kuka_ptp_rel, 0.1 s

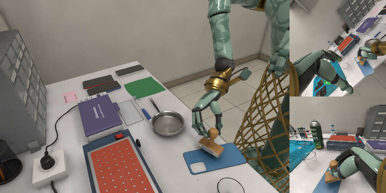R joints 107 -7 31 92 8 37 22, 474 75 84, 16 69 -71, 98 -22 0, 18, tips 12 22 104, 17 54 106, 4 53 105. L joints 152 48 57 125 96 69 -109, 375 150 287, 0 0 -100, -100 0 0, 81, tips 13 10 103, 18 -89 104, 3 -90 105. Torso joints 640. Camera 746 337 459, -28 -77 -57, -91 41 -9

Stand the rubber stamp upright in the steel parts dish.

R: PTP_REL {A1 2.35, A2 0.13, A3 0.33, A4 1.27, A5 1.25, A6 -0.79, A7 -0.16}
R: GRIP(3.7)
